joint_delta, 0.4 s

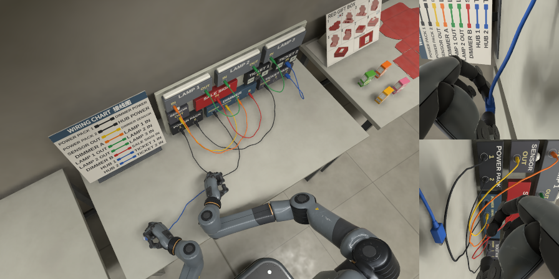R joints 47 15 -71 76 -14 -110 55, 593 -96 83, 6 -80 -59, 97 -9 22, 16, tips 17 24 108, 26 69 109, 6 44 75, -13 40 67. L joints 27 54 -63 105 -23 -78 50, 587 283 68, 33 74 -59, -94 24 -22, 4, tips 16 -32 107, 25 -60 109, 6 -45 63, -14 -43 56. Torso joints 641. Base. Camera 324 172 1279, 34 -26 -90, -60 -80 0

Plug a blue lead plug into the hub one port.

R551395506329532517528501t500500500i500500500m500500500r500500499 L479529476530464532521496t505476487i498522484m500500500r500500501 T499 B500500500
